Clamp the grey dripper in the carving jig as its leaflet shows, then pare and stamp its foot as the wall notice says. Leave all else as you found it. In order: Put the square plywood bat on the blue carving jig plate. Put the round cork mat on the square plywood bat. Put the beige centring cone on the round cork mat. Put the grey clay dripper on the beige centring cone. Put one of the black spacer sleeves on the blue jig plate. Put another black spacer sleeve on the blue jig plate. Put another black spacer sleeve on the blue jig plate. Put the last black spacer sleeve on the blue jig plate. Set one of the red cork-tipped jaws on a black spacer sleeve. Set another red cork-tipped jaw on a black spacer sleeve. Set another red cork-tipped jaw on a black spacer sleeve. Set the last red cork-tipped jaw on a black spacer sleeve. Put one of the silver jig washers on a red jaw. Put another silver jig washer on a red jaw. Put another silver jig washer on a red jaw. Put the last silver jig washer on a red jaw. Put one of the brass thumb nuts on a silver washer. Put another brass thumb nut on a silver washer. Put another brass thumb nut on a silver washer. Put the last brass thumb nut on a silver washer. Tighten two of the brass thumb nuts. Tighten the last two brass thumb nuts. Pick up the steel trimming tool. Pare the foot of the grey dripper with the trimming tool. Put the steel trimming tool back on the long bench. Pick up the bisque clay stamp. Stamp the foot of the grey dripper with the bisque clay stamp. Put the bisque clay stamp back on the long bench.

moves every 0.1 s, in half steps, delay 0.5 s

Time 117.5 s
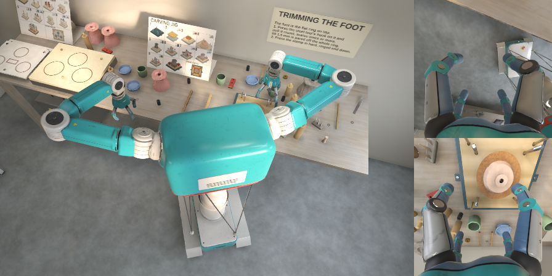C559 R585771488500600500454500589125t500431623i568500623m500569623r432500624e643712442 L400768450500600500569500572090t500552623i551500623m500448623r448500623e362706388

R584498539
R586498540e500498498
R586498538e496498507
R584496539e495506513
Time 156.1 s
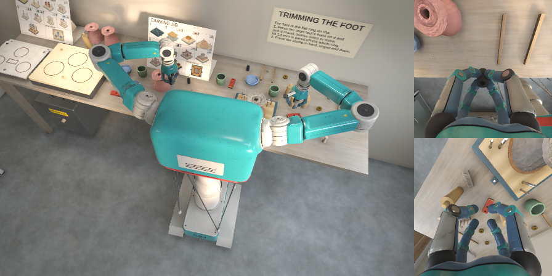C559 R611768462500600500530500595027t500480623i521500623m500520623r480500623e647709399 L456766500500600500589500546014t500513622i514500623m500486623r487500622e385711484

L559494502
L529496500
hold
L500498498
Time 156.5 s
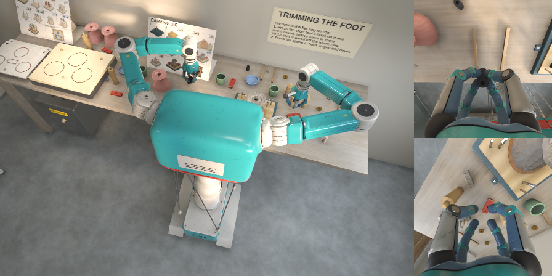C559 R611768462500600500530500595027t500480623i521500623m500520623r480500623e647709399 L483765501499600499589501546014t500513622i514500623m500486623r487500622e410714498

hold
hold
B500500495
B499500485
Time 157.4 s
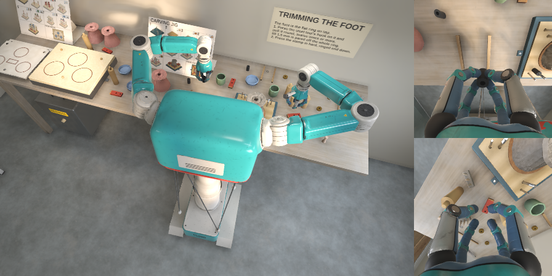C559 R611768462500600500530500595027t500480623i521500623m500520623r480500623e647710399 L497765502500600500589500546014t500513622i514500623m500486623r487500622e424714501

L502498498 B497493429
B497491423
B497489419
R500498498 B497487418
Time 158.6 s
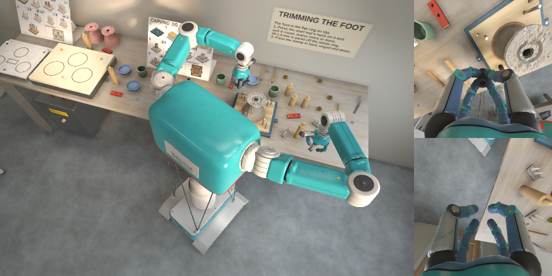C559 R622768397500600501574500567027t500480623i521500623m500520623r480500623e622709324 L545764489500600500600500494014t500513622i514500623m500486623r487500622e482714526

B502469482
R500498500 L498498500i489501495m501512494r510501495 B501468492
hold
hold
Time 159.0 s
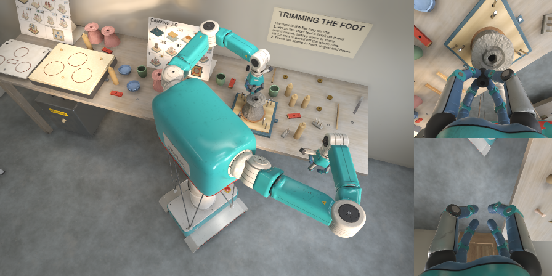C559 R619768373500600501586500551027t500480623i521500623m500520623r480500623e604709302 L560764479500600500597500475014t500513622i514500623m500486623r487500622e505714527

R500498500 Li488501494m501512494r510501495
hold
hold
hold
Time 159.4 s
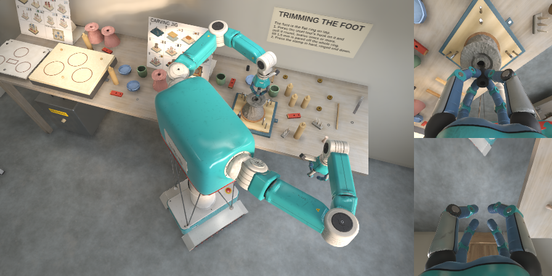C559 R618768367500600500589500546027t500480623i521500623m500520623r480500623e599709297 L565765476500600500595500470014t500513622i514500623m500486623r487500622e513714527

L518500510 B500500500
L544502525
L570506539
L586514548
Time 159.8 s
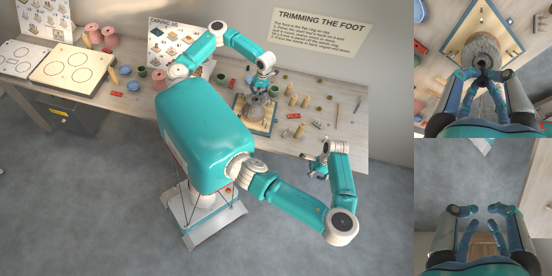C559 R618768367500600500589500546027t500480623i521500623m500520623r480500623e599710297 L565765476500600500595500470014t500513622i514500623m500486623r487500622e513714527

L579536542
L557554532
L527560518
L507550506
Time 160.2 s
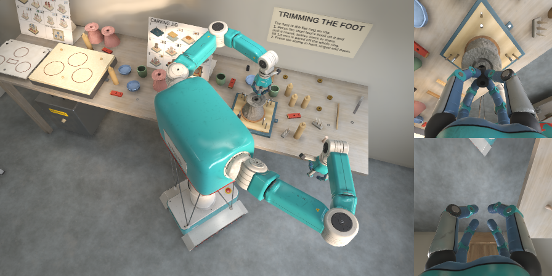C559 R617768367500600500589500546027t500480623i521500623m500520623r480500623e599710297 L571765480500600500595500470014t500513622i514500623m500486623r487500622e516715525

L500528498
L498508498
Lt500492495i488501494m501512494r510501495
Li488501494m501512494r510501495
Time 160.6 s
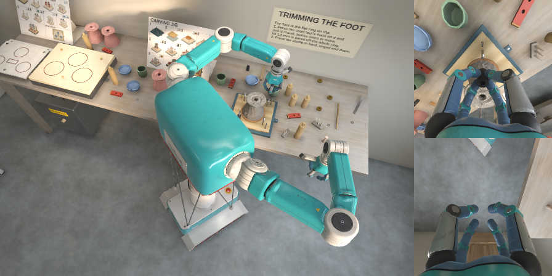C559 R617768367500600500589500546027t500480623i521500623m500520623r480500623e599710297 L585773487500600499595500470014t500513622i514500623m500486623r487500622e521719521

Li488501494m501512494r510501495
Lt500492496i488501494m501512494r510501495
L498496500i488501494m501512494r510501495
L498494502i488501494m501512494r510501495
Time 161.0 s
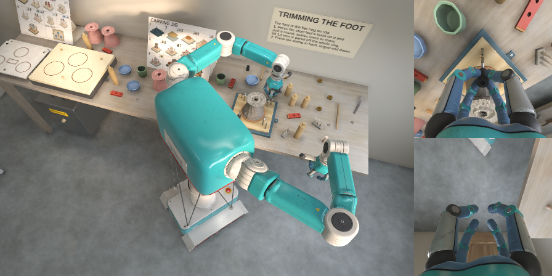C559 R617768367500600500589500546027t500480623i521500623m500520623r480500623e599710297 L587780488500600500595500470014t500513622i514500623m500486623r487500622e521723520

Li488501494m501512494r510501495
Li488501494m501512494r510501495
Li488501494m501512493r510501495
Li488501494m501512493r510501495
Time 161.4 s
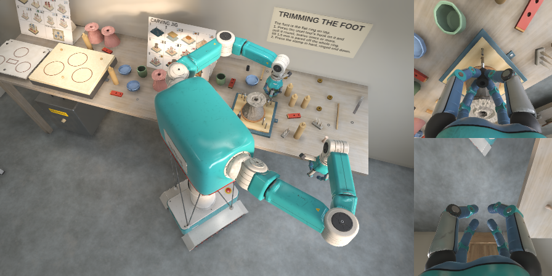C559 R617768367500600500589500546027t500480623i521500623m500520623r480500623e599710297 L587780488500600500595500470014t500513622i514500623m500486623r487500622e521723520

L498504498i488501494m501512494r510501495
L496516497i488501494m501512494r510501495
L496524497i488501494m501512494r510501495
L498524498i488501494m501512494r510501495
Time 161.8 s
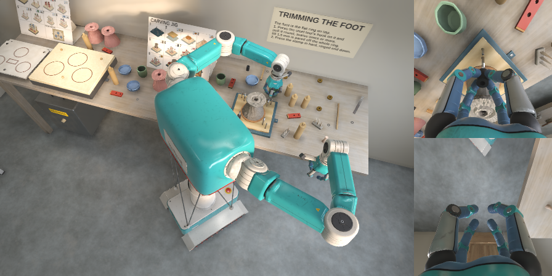C559 R617768367500600500589500546027t500480623i521500623m500520623r480500623e599710297 L587780488500600500595500470014t500513622i514500623m500486623r487500622e521723520

L498524500i488501494m501512494r510501495
L498528500i488501494m501512494r510501495
L498534500i488501494m501512494r510501495
L498538498i488501494m501512494r510501495
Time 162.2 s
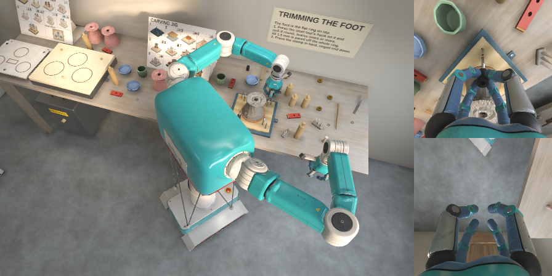C559 R617768367500600500589500546027t500480623i521500623m500520623r480500623e599710297 L586781488500600500595500470014t500513622i514500623m500486622r487500622e521724520

L498540498i488501494m501512494r510501495
L498540500i488501494m501512494r510501495
L498538500i488501494m501512494r510501495
L498528500i488501494m501512494r510501495
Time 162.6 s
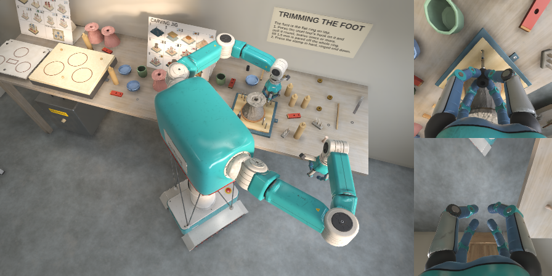C559 R617768367500600500589500546027t500480623i521500623m500520623r480500623e599710297 L586788488500600500595500470014t500513622i514500623m500486622r487500622e521728520

L498516500i488501494m501512494r510501495
L498506500i488501494m501512494r510501495
Li488501494m501512494r510502495
Li488502494m501512494r510502495
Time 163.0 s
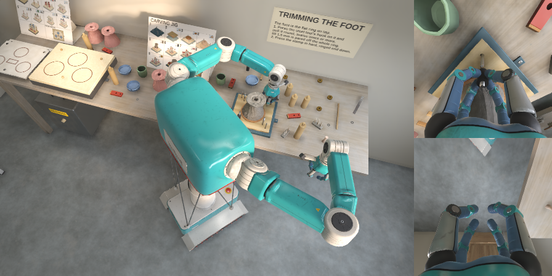C559 R617768367500600500589500546027t500480623i521500623m500520623r480500623e599710297 L586798488500600500595500470014t500513622i514500623m500486622r487500622e521733519

L498498500502500498500i488502494m501512494r510502495
Li488502494m501512494r510502495
Li488502494m501512494r510502495
Lt500496498i494501497m501506497r505501498
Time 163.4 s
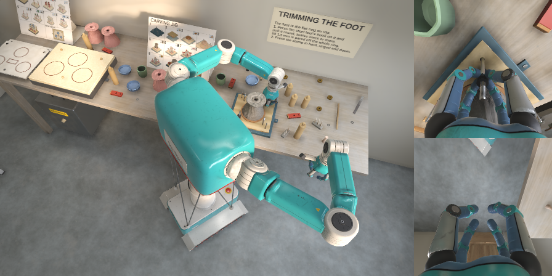C559 R618768367500600500589500546027t500480623i521500623m500520623r480500623e599710297 L586801488500600499595500470014t500513622i514500623m500486622r487500622e521735519

Lt500501500i499500500m500501500r501500500
Lt500502500i502500500m500498500r499500500
Lt500503500i503500500m500497500r497500500
Lt500503500i504500500m500496500r496500500
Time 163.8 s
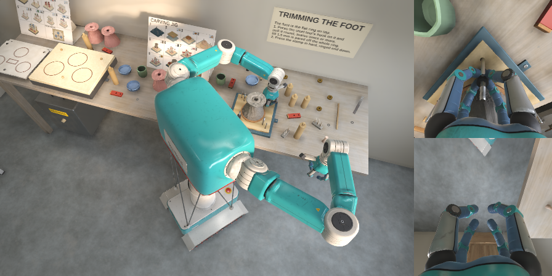C559 R618768367500600500589500546027t500480623i521500623m500520623r480500623e599710297 L586801488500600500595500470014t500513622i514500623m500486622r487500622e522735518

Lt500503500i503500500
Li503500500r496500500
Lt500502500i502500500m500498500
Lt500502501i502500500
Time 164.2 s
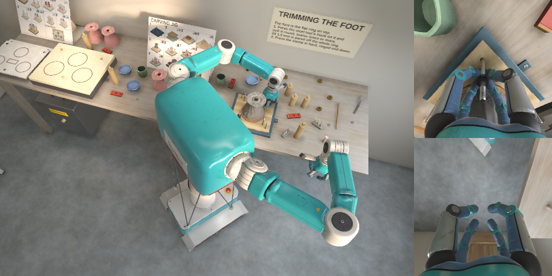C559 R618768367500600500589500546027t500480623i521500623m500520623r480500623e599710297 L586801488500600500595500470017t500515622i515500623m500485623r486500623e522735519

Lr498500500
Lm500499500
Lt500501500
hold
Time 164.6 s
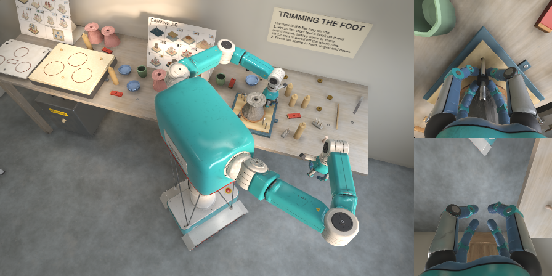C559 R618768367500600500589500546027t500480623i521500623m500520623r480500623e599710297 L586801488500600500595500470024t500518622i519500623m500481623r482500623e522735519

hold
L498474498t500504500i504500500m500496500r497500500
L500446500
L507414504r497500500
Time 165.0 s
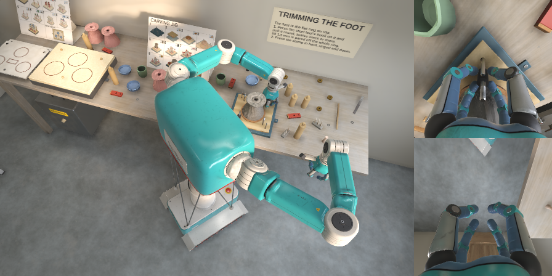C559 R618768367500600500589500546027t500480623i521500623m500520623r480500623e599710297 L586801488500600500595500470027t500520623i520500623m500480623r479500623e522735519

L507398506
L492392511500504500500
L466400518500508500500
L430432533500514500500
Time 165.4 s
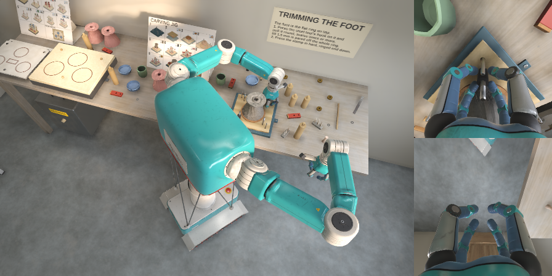C559 R618768367500600500589500546027t500480623i521500623m500520623r480500623e599710297 L586798488500600500595500470030t500522623i522500623m500478623r478500623e521732519

L401466543500518502500
L386488550500520502500
L384496550500522502500
L386498548498524500500
